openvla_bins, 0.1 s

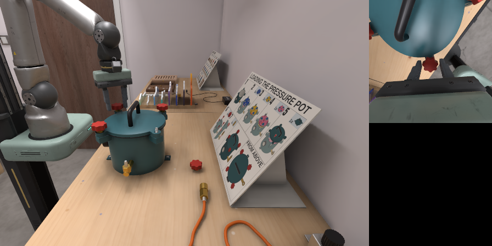R -236 -61 676, -1 91 42, -82 23 -52, 46. Base. Camera 396, 1 -91 -42

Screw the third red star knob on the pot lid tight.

128 128 128 128 127 128 68 128 128 128
